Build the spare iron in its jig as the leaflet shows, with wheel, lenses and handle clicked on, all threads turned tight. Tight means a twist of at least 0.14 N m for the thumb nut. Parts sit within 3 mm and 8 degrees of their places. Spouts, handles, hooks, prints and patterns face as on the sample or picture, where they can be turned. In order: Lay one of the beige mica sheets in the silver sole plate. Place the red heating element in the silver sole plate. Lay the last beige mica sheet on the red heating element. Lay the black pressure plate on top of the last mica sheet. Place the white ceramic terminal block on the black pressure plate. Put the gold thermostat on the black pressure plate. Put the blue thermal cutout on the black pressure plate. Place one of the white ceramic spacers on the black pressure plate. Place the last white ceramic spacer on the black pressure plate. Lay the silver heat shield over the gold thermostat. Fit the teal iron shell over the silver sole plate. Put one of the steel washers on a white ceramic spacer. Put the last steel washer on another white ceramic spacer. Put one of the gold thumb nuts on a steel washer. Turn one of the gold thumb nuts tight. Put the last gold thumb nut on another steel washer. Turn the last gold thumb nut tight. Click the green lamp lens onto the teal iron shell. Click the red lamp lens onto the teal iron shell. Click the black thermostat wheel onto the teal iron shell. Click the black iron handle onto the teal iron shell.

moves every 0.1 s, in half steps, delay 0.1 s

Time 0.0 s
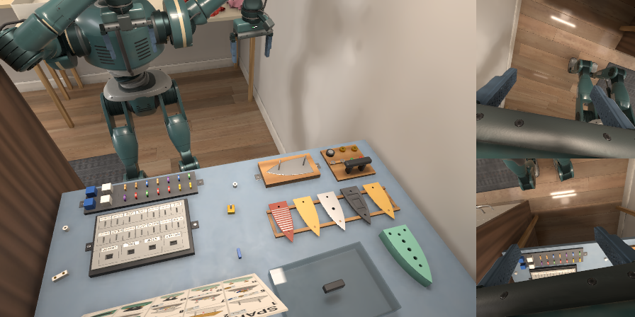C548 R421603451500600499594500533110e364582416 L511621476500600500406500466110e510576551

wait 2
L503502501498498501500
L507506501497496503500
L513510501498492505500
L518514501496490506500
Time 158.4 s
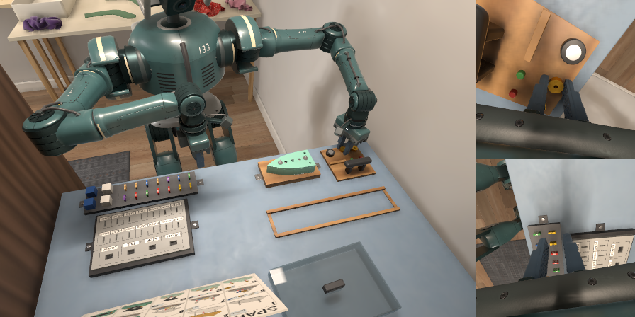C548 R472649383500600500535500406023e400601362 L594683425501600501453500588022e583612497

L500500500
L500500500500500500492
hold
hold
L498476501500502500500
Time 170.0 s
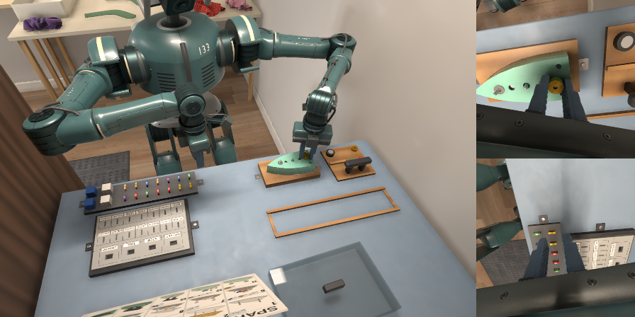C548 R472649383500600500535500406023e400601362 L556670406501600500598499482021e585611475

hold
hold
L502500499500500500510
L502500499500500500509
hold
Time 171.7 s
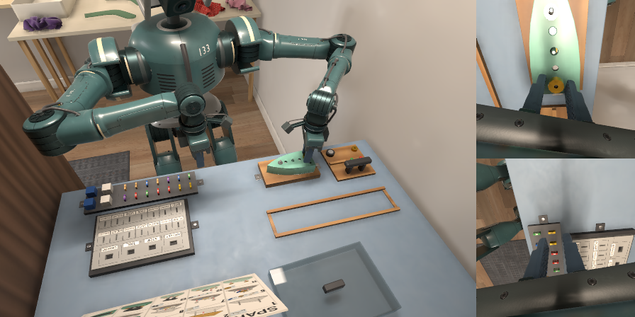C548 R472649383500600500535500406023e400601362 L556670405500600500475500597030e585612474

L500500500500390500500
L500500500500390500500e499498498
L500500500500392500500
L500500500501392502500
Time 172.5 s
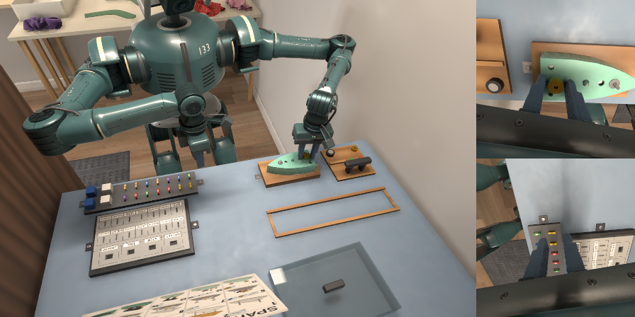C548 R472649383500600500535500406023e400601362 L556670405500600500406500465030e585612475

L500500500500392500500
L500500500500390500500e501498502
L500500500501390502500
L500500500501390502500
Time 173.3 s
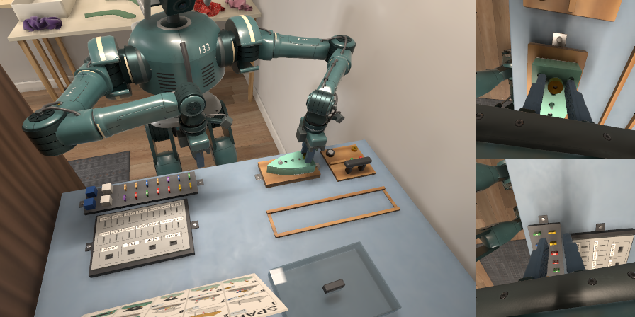C548 R472649383500600500535500406023e400601362 L556670405501600500535500406030e585613475

L500502500500460500500
hold
hold
L500500500500502500492
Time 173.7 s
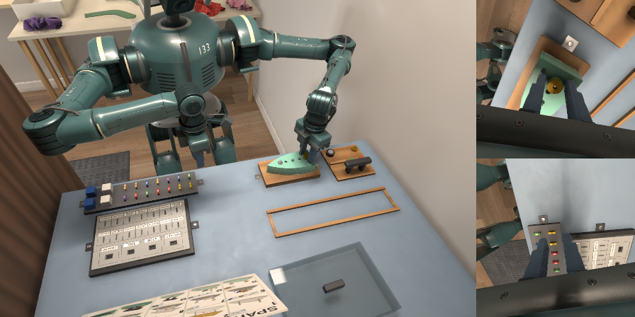C548 R472649383500600500535500406023e400601362 L556670405501600500551500414030e585613475

hold
hold
L500500500500500500492
hold
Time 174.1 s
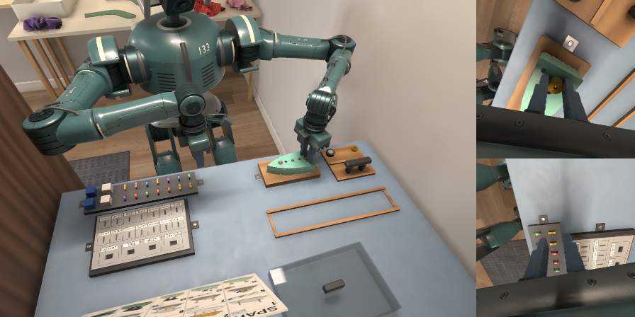C548 R472649383500600500535500406023e400601362 L556670406501600500550500414021e585613475

L500500500500500500492
L500500500500524500500
L500500500500568500500
L500500500500600500500e501496502
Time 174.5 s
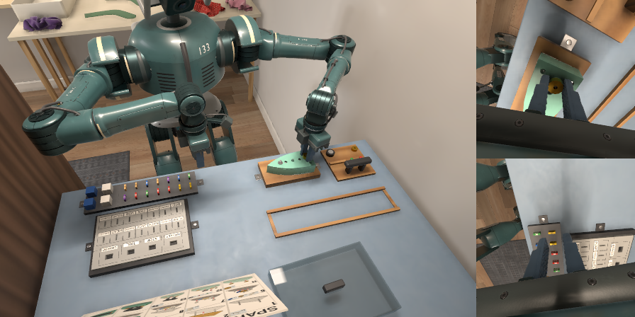C548 R472649383500600500535500406023e400601362 L556670405501600500518500402021e585613475

L500500500500608500500
L500500500500608500500
L500500500500610500500
L500500500500610500500e502492499
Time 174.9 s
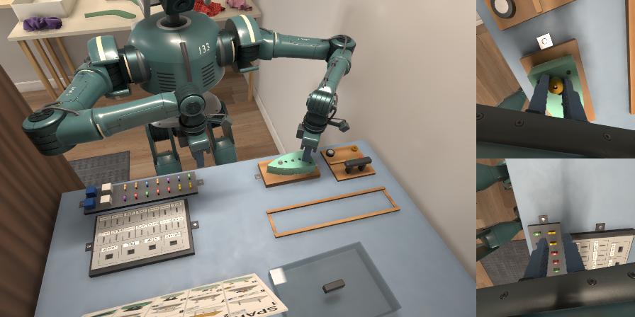C548 R472649383500600500535500406023e400600362 L556670405500600500439500421021e585613475

L500500500500608500500
L500500500500608500500
L500500500500610500500
L501498502500610500500
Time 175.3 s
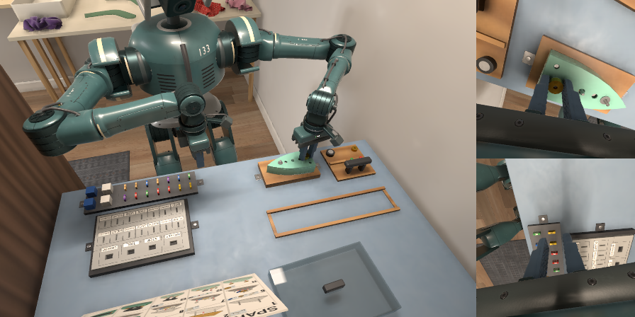C548 R472649383500600500535500406023e400601362 L556670405500600500400500492021e585612474

L501498502500608500500
L501498502500608500500
L501498502500610500500e500494500
L501498502500610500500
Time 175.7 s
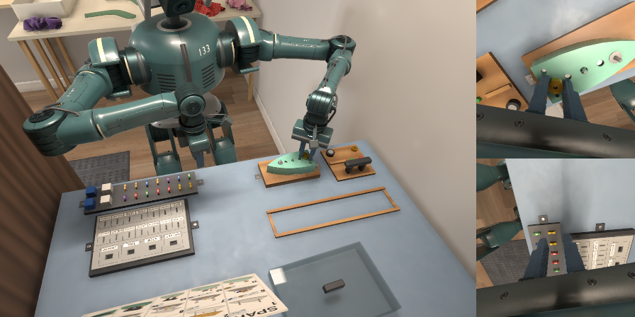C548 R472649383500600500535500406023e400601362 L555670405500600501420500560021e585612474

L503498501500610500500
L503498501500608500500
L503498501500608500500
L502498499500608500500e502492499
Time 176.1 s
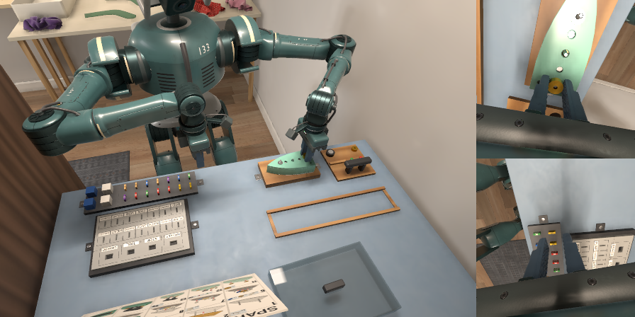C548 R472649383500600500535500406023e400601362 L555670406500600501491499600021e585613474

L502498499500610500500
L502498499499610498500
L502498499497608499500
L502498499500608500500
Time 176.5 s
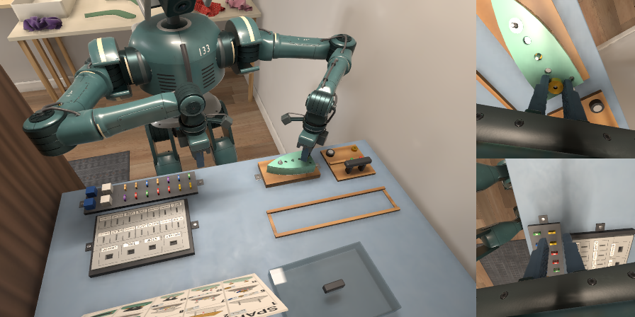C548 R472649383500600500535500406023e400601362 L555670406501600501568499574021e585612474

L502498499500610500500
L502498499498610501500e500492500
L502498499498608501500
L501498497500584500500
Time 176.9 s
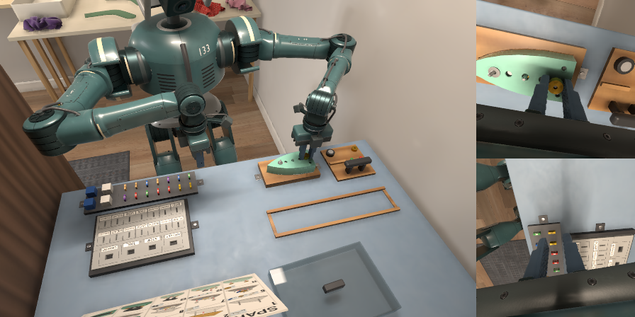C548 R472649383500600500535500406023e400601362 L556670406501600500600499499021e585611474

L501498497500540500500
hold
hold
L502498499497500499510
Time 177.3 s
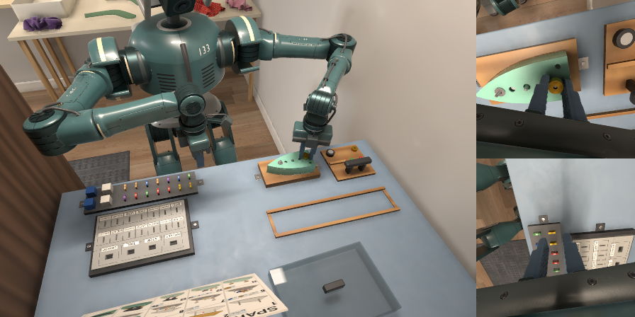C548 R472649383500600500535500406023e400601362 L556670406501600501598499481022e585612474

L502498499497500499508
hold
hold
L498502501500492500500
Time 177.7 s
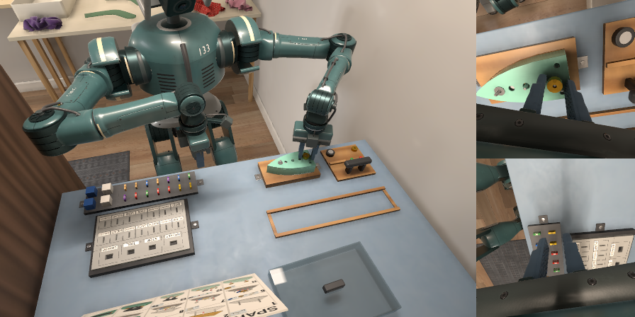C548 R472649383500600500535500406023e400601362 L556670405501600500598499481029e585612475

L498500501501454502500
L500500500501412502500
L500500500502394499500
L500500500502392499500
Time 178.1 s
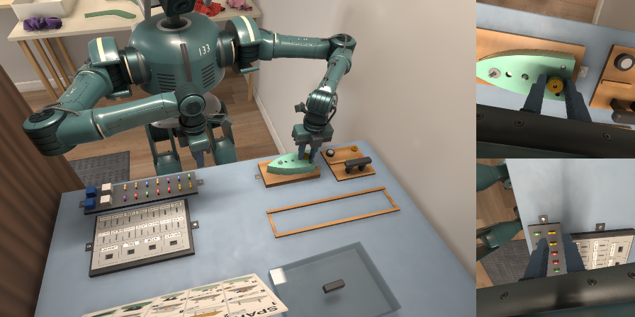C548 R472649383500600500535500406023e400601362 L556670406501600501593499536029e585612474

L500500500500390500500e501496502
L500500500500390500500
L500500500500392500500
L500502500500392500500
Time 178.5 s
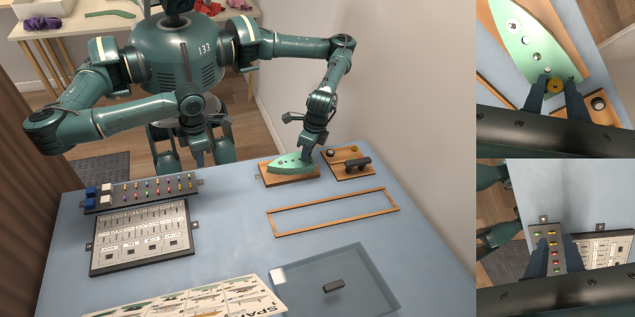C548 R472649383500600500535500406023e400601362 L556670405501600501536499593029e585612474

L500500500500390500500
L500500500500390500500e501498502
L500500500500392500500
L500500500500390500500
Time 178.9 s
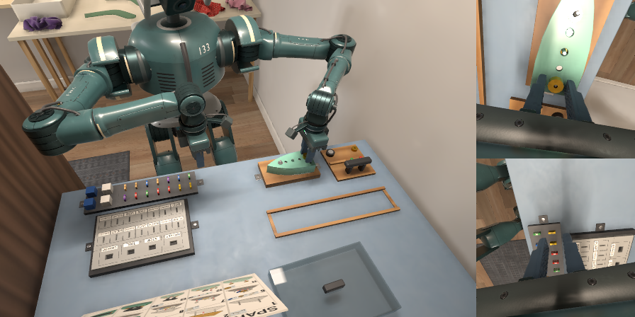C548 R472649383500600500535500406023e400600362 L556670405501600500455500589029e585612474

L500500500500390500500
L500500500500392500500e501498502
L498500501501392502500
L500500500501390502500
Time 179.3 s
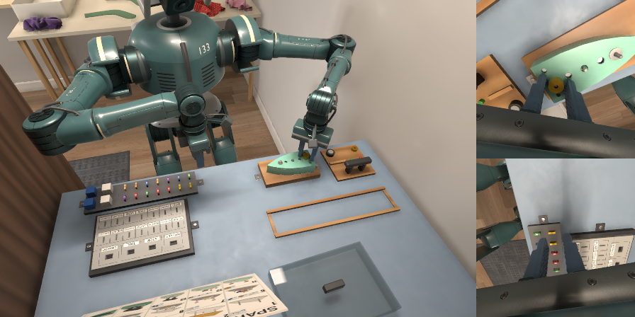C548 R472649383500600500535500406023e400600362 L555670405500600500401500517029e585612475

L500500500500390500500
L500500500500390500500e500498500
L500500500500392500500
L500500500500392500500
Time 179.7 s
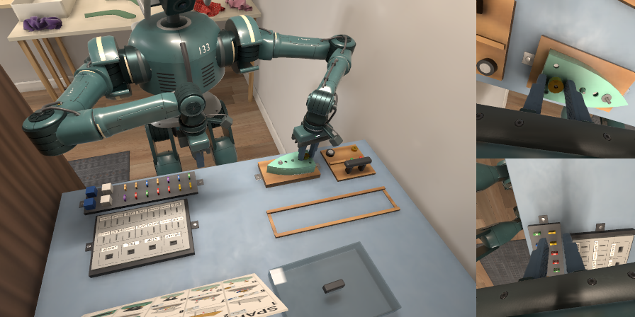C548 R472649383500600500535500406023e400601362 L556670405500600500416500446029e585613475

L500500500500392500500
L500500500500392500500e501498502
L500500500500390500500
L500500500500390500500
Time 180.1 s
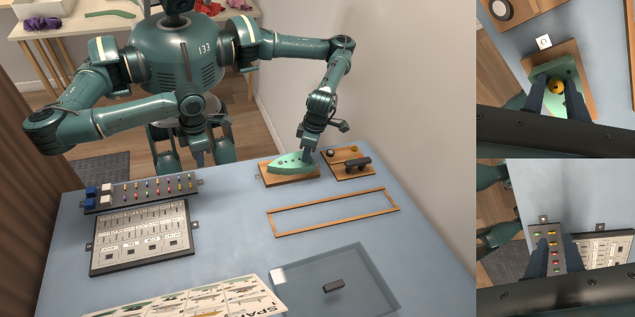C548 R472649383500600500535500406023e400600362 L556670405501600500483500401029e585613475

L500500500500392500500
L500498500500398500500e502492499
L500500500500436500500
hold
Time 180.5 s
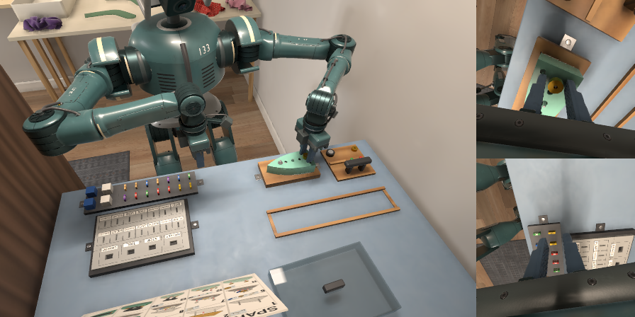C548 R472649383499600500535500406023e400601362 L556670405501600500550499413029e585612474

hold
L500500500500500500492
hold
hold
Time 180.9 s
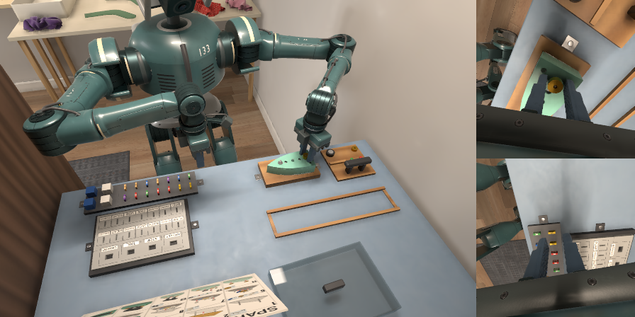C548 R472649383500600500535500406023e400601362 L556670405501600500551500414022e585612474

L500500500500500500492
hold
L500500500500500500492
L500500500500508500500
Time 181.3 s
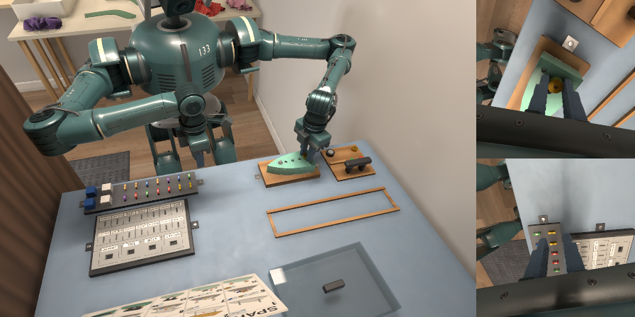C548 R472649383500600500535500406023e400601362 L556670405501600500550500414021e585612474

L500500500500548500500
L500500500500588500500
L500500500500604500500
L500500500500608500500
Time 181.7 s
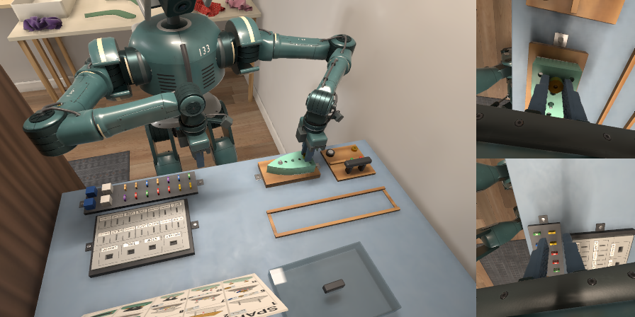C548 R472649383500600500535500406023e400601362 L556670405501600500498500400021e585613475

L500500500500610500500
L500500500500610500500e500496500
L500500500500610500500
L500500500500608500500
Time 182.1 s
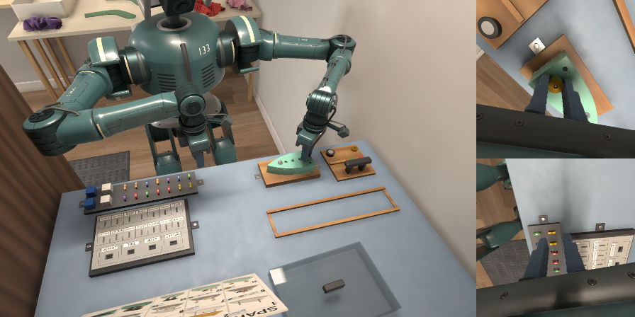C548 R472649383500600500535500406023e400601362 L556670405501600500424500435021e585612475

L500500500500608500500
L500500500500610500500
L501500502500610500500e500496500
L501500502500610500500
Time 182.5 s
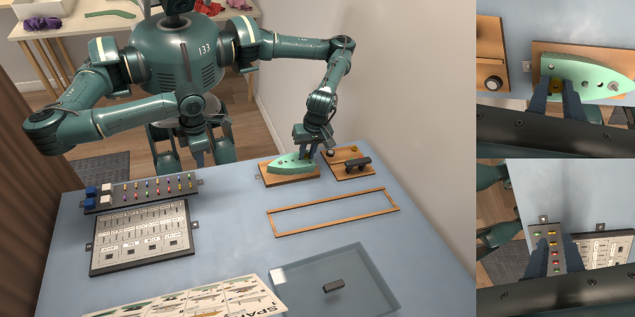C548 R472649383500600500535500406023e400601362 L555670405500600500403500523021e585613475

L501500502500608500500
L501500502500608500500
L501500502500610500500e501496502
L503500501500610500500
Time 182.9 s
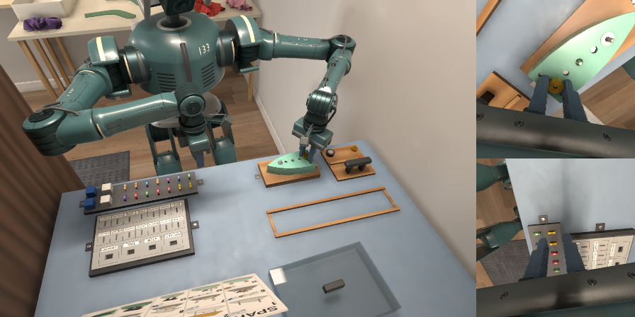C548 R472649383500600500535500406023e400600362 L555670405500600500443500582021e585612474

L503500501500608500500
L503500501500608500500
L502500499499610498500e502492499
L502500499499610498500
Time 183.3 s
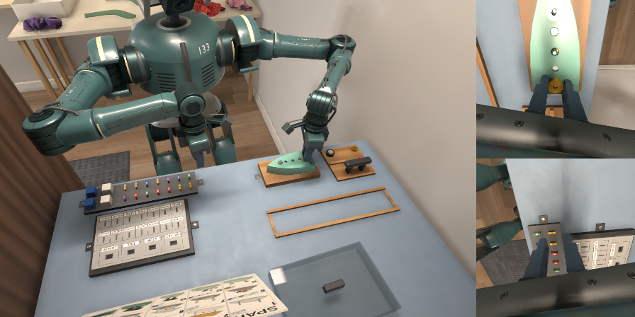C548 R472649383500600500535500406023e400601362 L555670405500600501522499598021e585612474

L502500499500608500500
L502500499500608500500
L502500499500610500500
L502500499500610500500
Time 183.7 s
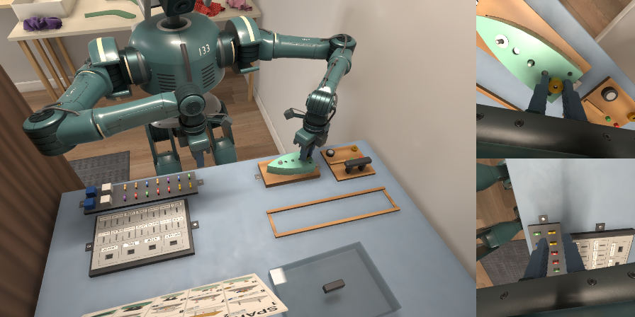C548 R472649383500600500535500406023e400601362 L555670406501600501587499549021e585612474

L502500499498608501500e500492500
L502500499498600501500
L502500499498564501500
hold
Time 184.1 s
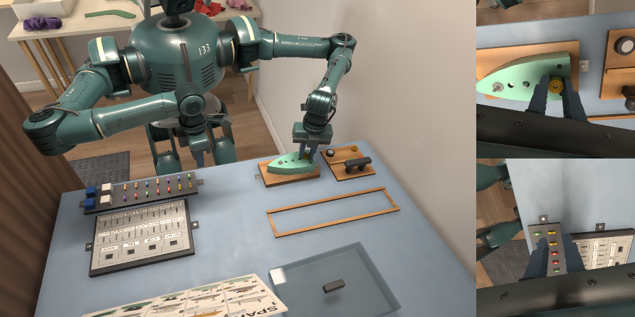C548 R472649383500600500535500406023e400601362 L556670406501600500599499483021e585611474

hold
hold
L502500499500500500510
L502500499500500500508
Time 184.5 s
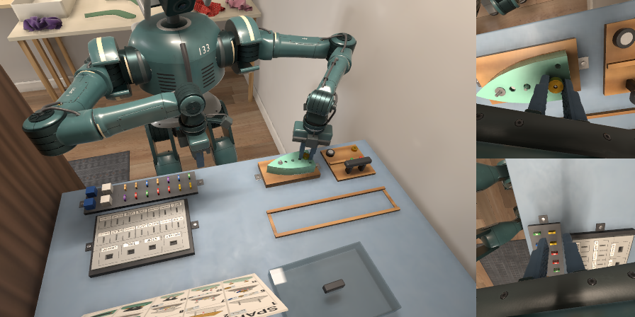C548 R472649383500600500535500406023e400601362 L556670405501600500598499481030e585611475

hold
hold
L498500501500474500500
L500500500500430500500
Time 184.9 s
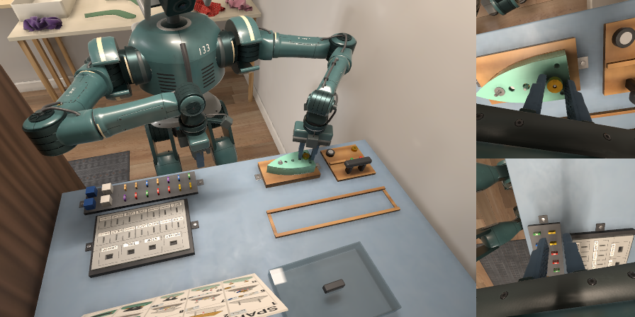C548 R472649383500600500535500406023e400601362 L556670405501600500599499489029e585611474

L500500500500400500500
L500500500500392500500
L500500500500392500500
L500500500500392500500
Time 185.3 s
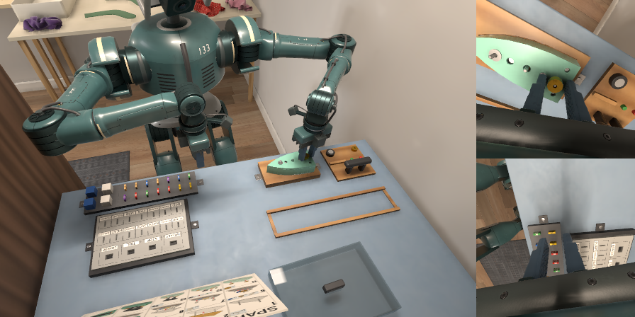C548 R472649383500600500535500406023e400601362 L556670405501600500571499571029e585612475

L500500500500390500500e500498500
L500500500500390500500
L498500501500392500500
L498500501501392502500
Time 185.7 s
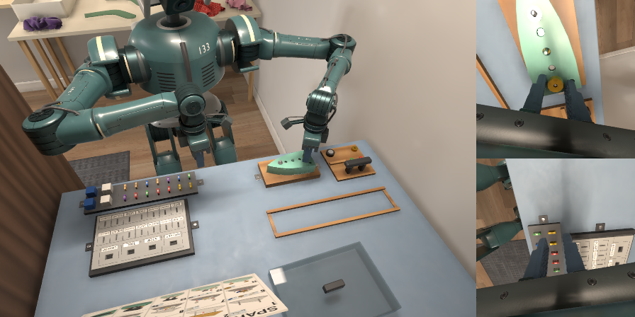C548 R472649383500600500535500406023e400600362 L556670406501600500505500600029e585612475

L500500500501390502500e500498500
L500500500500390500500
L500500500500392500500
L500502500501392502500
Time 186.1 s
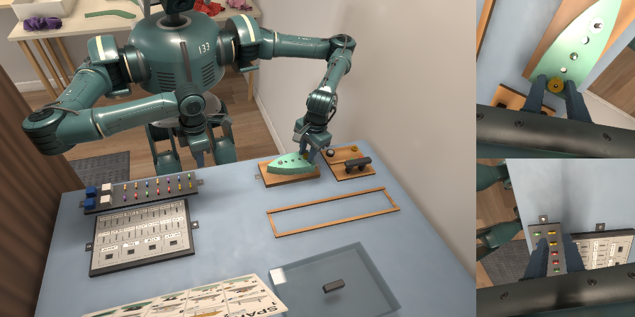C548 R472649383500600500535500406023e400600362 L556670406500600500430500571029e585613475

L500500500500390500500e501494497
L500498500500390500500
L500498500500392500500
L500500500501392502500
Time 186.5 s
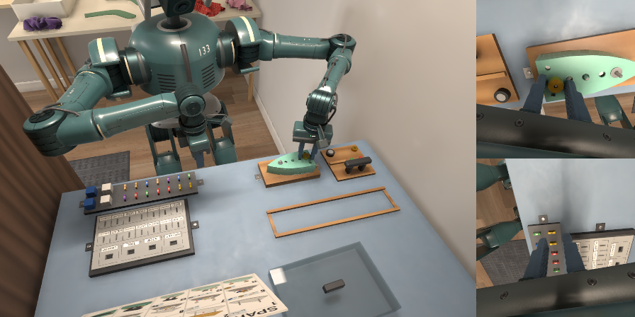C548 R472649383500600499535500406023e400601362 L556670406500600500401500485029e585612475

L499502498501390502500
L500500500500390500500
L500500500500392500500e500496500
L500500500500392500500
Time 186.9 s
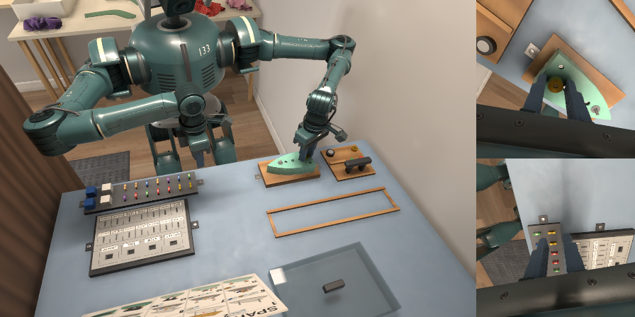C548 R472649383500600500535500406023e400601362 L556670405500600500436500423029e585612475

L500500500500390500500
L500502500500390500500
L500500500500392500500
L500500500500392500500e501498502
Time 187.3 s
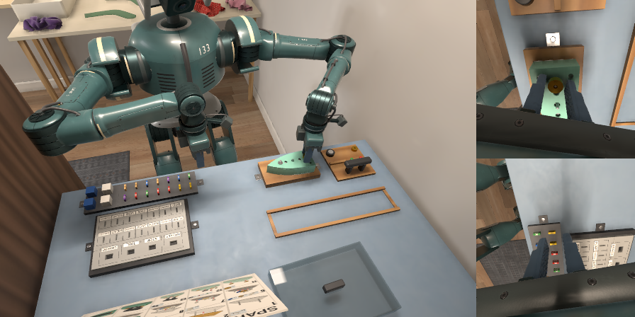C548 R472649383500600500535500406023e400601362 L556670405501600500514500401029e585613475

L500500500500416500500
L500500500500460500500
hold
hold
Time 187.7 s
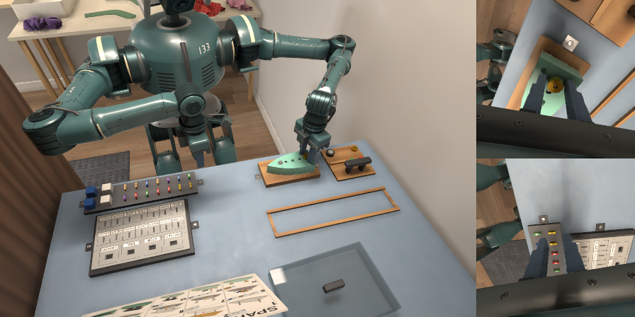C548 R472649383500600500535500406023e400600362 L556670405501600500551499414029e585613475

L500500500500500500492
hold
hold
L500500500500500500492
hold
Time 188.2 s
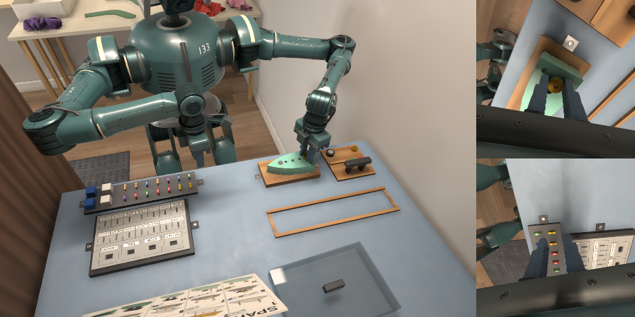C548 R472649383500600500535500406023e400600362 L556670405501600500551499414022e585613475

L500500500500500500492
L500500500500526500500
L500500500500570500500
L500500500500598500500
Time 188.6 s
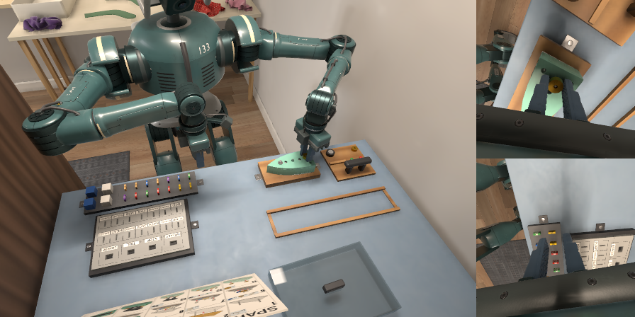C548 R472649383500600500535500406023e400600362 L556670405501600500528500404021e585613475

L500500500500608500500e501496502
L500500500500610500500
L500500500500608500500
L500500500500608500500
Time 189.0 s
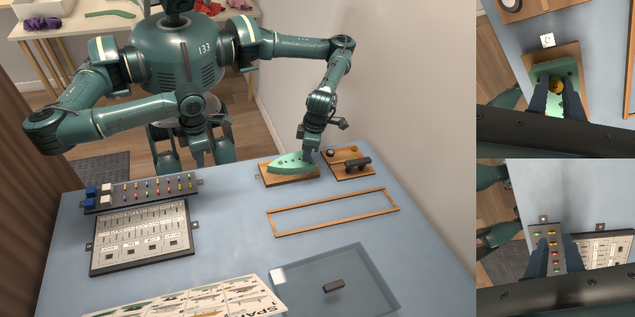C548 R472649383500600500535500406023e400600362 L556670405501600500448500414021e585613475

L500500500500610500500
L500500500500610500500e502492499
L500500500500610500500
L500500500500608500500
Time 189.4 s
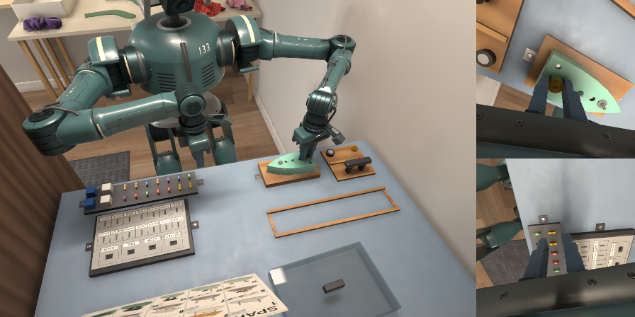C548 R472649383499600500535500406023e400601362 L556670405500600500402500481021e585612475

L500500500500608500500
L500500500500610500500
L500500500500610500500
L500498500500608500500e501496502
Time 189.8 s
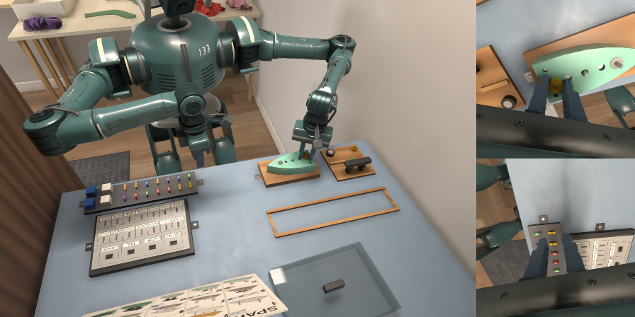C548 R472649383500600500535500406023e400601362 L555670405500600501420500560021e585613474

L501498502500608500500
L500498500500610500500
L502498499500610500500
L502498499500610500500e502492499
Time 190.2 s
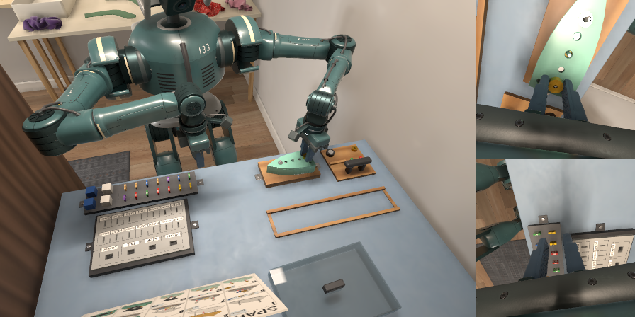C548 R472649383500600500535500406023e400601362 L555670405500600501481499598021e585613474

L502498499500608500500
L502498499500608500500
L502498499500610500500
L502498499498610501500
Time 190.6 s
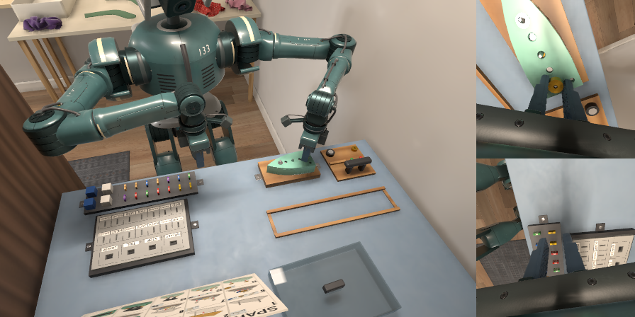C548 R472649383500600500535500406023e400601362 L555670405501600501560499580021e585612474

L502498499498608501500
L502498499499608498500e501494502
L502498499499610498500
L502498499498584501500
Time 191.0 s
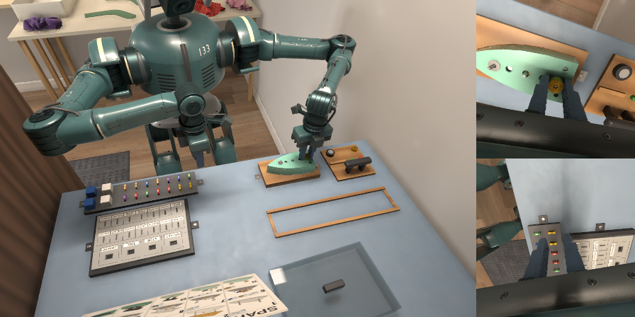C548 R472649383500600500535500406023e400601362 L556670405501600501600499499021e585612474

L502498499500540500500
hold
hold
L500498500500500500510
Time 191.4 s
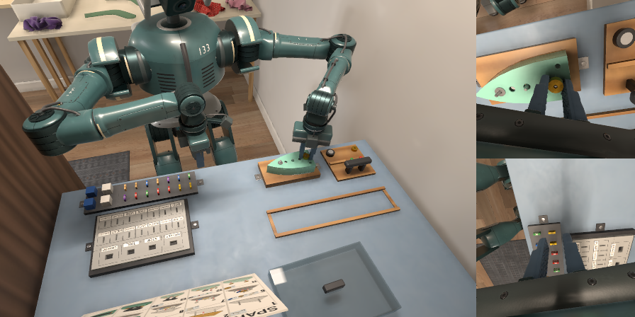C548 R472649383500600500535500406023e400601362 L556670405501600501598499481021e585612474

L500498500500500500508
hold
L500500500
L500500500500492500500
